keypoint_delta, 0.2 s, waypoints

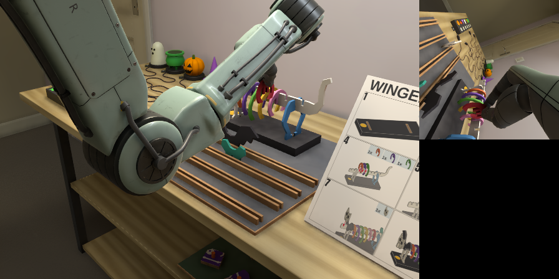R 120 275 861, 31 81 50, -61 -23 76, 0, tips 18 45 148, 22 62 150, 8 54 76, -14 51 68. Base. Camera 464, 0 44 90, 100 1 0

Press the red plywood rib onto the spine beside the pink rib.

R534492532506498497507498498t506533486i507466482m500500500r500500500 B500500500
